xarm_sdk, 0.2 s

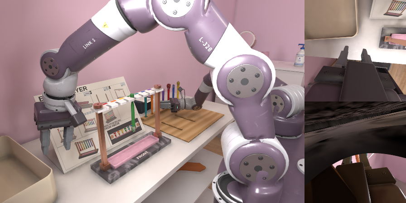R 664 -232 81, 73 69 -1, -69 73 0, 26. L 467 410 205, 24 12 -96, -16 -97 -16, 42. Base. Camera -13 567 486, 63 -70 -35, -75 -67 -1
right.set_servo_cartesian([664.0, -231.6, 80.9, 158.9, 89.5, -157.9])
right.set_gripper_position(236)
left.set_servo_cartesian([467.3, 409.9, 204.6, -170.6, -12.3, -11.2])
left.set_gripper_position(381)
base.move(0.0, 0.0, 0.0)

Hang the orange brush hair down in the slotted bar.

right.set_servo_cartesian([666.4, -229.3, 81.3, 157.8, 89.5, -158.9])
left.set_servo_cartesian([467.4, 409.8, 204.5, -170.5, -12.4, -11.2])
base.move(-0.2, 0.0, 0.0)
